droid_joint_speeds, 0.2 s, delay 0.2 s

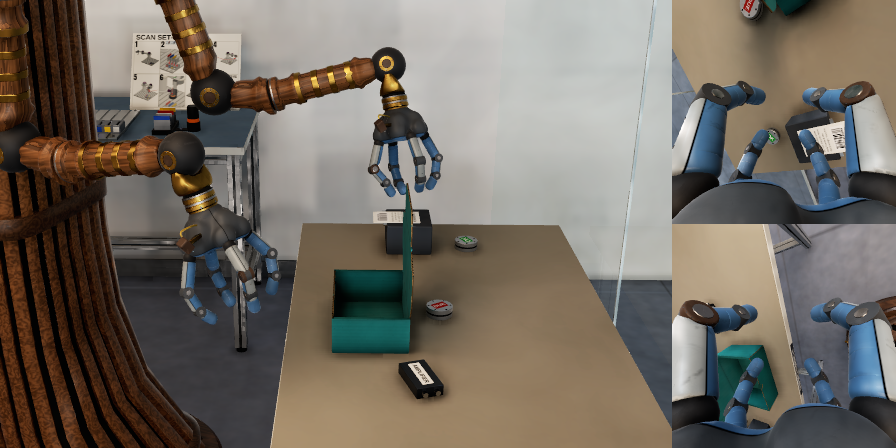R joints 24 -14 -16 116 -3 -79 -149, 537 -268 956, 39 -4 -92, -70 63 -33, 102, tips 0 -61 179, 61 0 179, 0 61 179, -61 0 179. L joints 20 12 -3 94 19 -93 27, 681 333 995, 29 -25 -93, -75 -65 -6, 76, tips 0 48 179, 48 0 179, 0 -48 179, -47 0 179. Torso joints 638. Base. Camera 1220 -1613 1702, -32 87 -37, 94 35 0

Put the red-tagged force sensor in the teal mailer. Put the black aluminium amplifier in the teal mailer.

[-0.01, -0.02, -0.01, 0.02, -0.02, 0.00, 0.02, 0.48, 0.000, 0.000, 0.000, 0.000, 0.000, 0.000, 0.000, 0.000, 0.000, 0.000, 0.000, 0.000, 0.01, 0.00, 0.01, 0.00, 0.01, 0.00, -0.02, 0.61, 0.000, 0.000, 0.000, 0.000, 0.000, 0.000, 0.000, 0.000, 0.000, 0.000, 0.000, 0.000, 0.000, 0.142, -0.185, 0.28]
